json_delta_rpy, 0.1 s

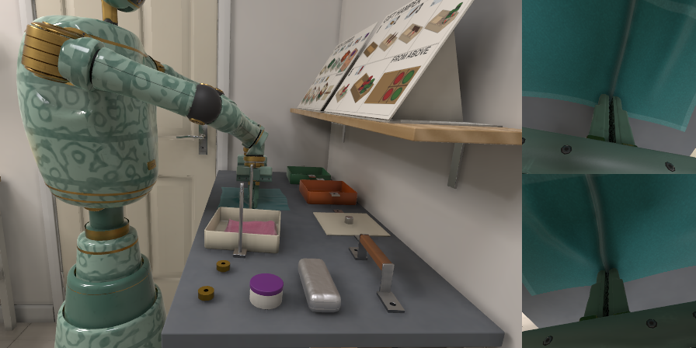R 451 55 15, 2 -19 -98, 99 12 0, 3. L 427 280 13, 0 0 -100, -99 -12 0, 4. Base. Camera 511 -920 335, -4 97 -22, 100 5 4

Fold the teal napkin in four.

{"right": {"grip": 0.05}, "left": {"position": {"x": 0.0, "y": 0.0, "z": -0.5}, "grip": 0.06}}
